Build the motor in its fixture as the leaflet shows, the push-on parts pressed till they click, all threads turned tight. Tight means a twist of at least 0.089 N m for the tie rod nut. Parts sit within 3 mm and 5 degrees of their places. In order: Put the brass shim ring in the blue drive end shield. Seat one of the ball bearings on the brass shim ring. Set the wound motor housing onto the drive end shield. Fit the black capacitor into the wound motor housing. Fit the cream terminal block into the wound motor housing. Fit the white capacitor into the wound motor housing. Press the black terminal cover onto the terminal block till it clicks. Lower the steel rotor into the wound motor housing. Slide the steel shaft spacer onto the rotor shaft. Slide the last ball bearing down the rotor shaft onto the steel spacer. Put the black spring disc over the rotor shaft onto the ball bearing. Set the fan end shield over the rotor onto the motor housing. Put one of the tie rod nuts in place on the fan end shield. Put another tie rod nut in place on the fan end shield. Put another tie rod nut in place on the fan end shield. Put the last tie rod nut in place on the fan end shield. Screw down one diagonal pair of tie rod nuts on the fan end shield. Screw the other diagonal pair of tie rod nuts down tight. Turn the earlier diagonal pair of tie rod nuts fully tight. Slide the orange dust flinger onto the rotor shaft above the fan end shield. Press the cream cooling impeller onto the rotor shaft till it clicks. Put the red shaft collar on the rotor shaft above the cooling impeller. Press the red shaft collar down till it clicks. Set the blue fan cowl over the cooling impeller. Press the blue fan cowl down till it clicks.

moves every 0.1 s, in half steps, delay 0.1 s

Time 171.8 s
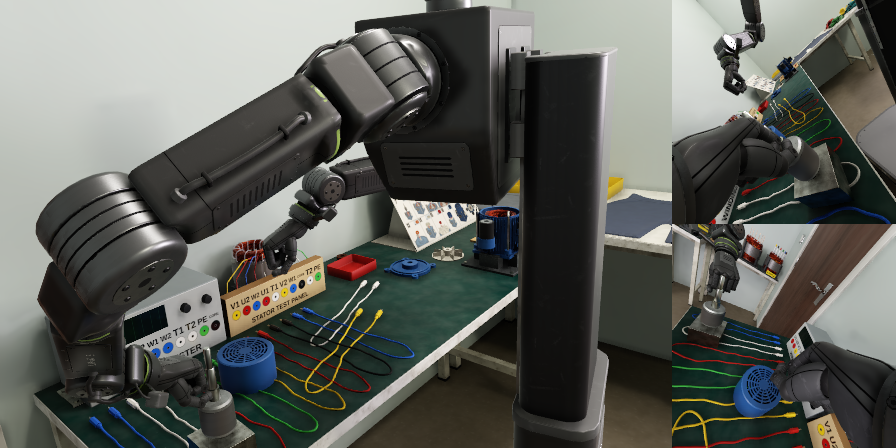C517 R465605504497599486404493473000t529555586i517535554m505534554r492531549l481532545e553559555 L438625429511597520455523414000t529445586i517465554m505466554r491468550l482469546e453535360

R456516363499454511500
R459520364498454513500
R461522365498452513500e406510438
R463526371498452513500
R467532377497450514500
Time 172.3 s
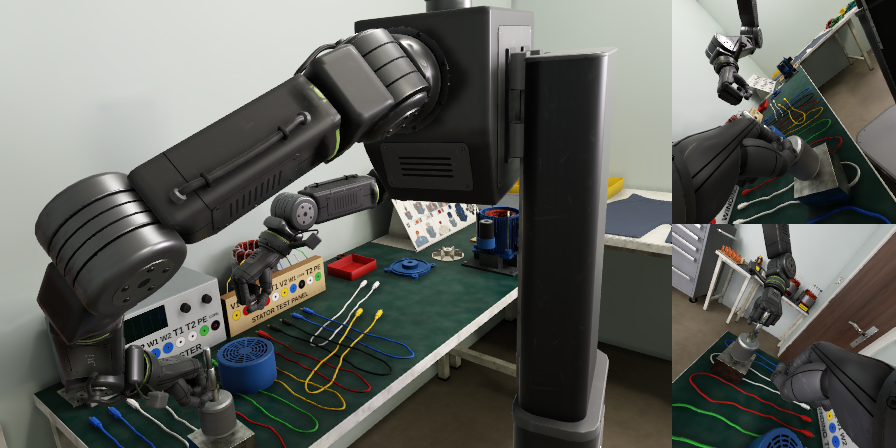C517 R454610471494599484422485439000t529555586i517535554m505534554r492531549l481532545e534565542 L438625428511597520455523414000t529445586i517465554m505466554r491468550l482469546e453535360

R470540388499452515500
R473550400499452515500
R480560423500458513500
R488562447499468511500
R493546472500480509500
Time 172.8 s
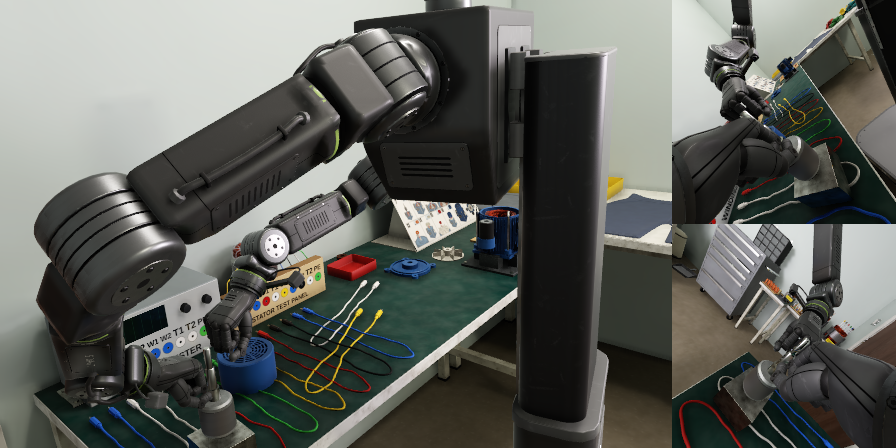C517 R448620449491598481449479416000t529555586i517535554m505534554r492531549l481532545e517565528 L438625428511597520455523414000t529445586i517465554m505466554r491468550l482469546e453535360

hold
hold
hold
hold
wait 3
R505500503
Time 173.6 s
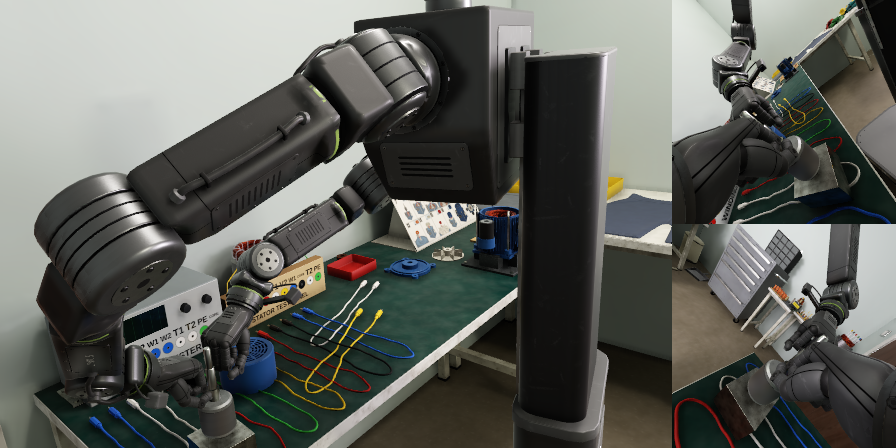C517 R447625447490597480455478413000t529555586i517535554m505534554r492531549l481532545e514565523 L438625428511597520455523414000t529445586i517465554m505466554r491468550l482469546e453535360

hold
hold
R504498502
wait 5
R495498491 L507498512
R489498481498500499500 L512498521499500502500
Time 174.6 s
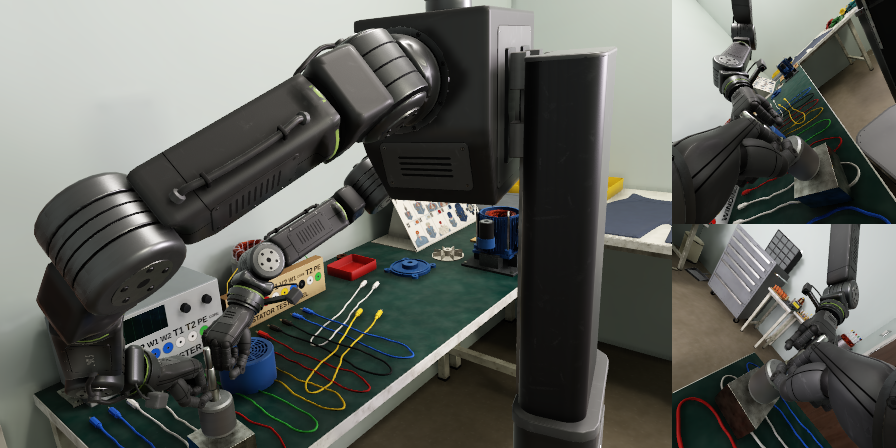C517 R447625447490597480455478413000t529555586i517535554m505534554r492531549l481532545e515565523 L438625428511597520455523414000t529445586i517465554m505466554r491468550l482469546e453535360

R489498477 L514498527
R490496480 L514498522
R493498483 L511498519
R494498486 L510498516
R496498489 L509498513
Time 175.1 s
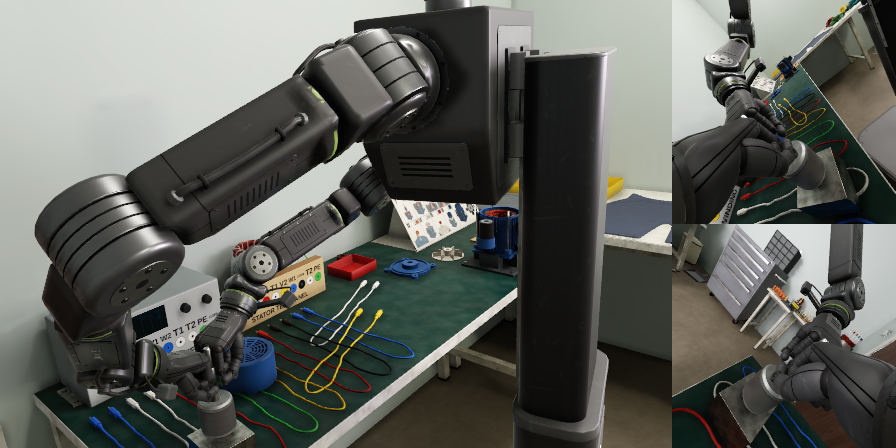C517 R445625443490597480455477414000t529555586i517535554m505534554r492531549l481532545e512565519 L440625432510598520455522413000t529445586i517465554m505466554r491468550l482469546e452536361

hold
R499498493i501501501
hold
Rm499501501
Ri501501502 Li501499502
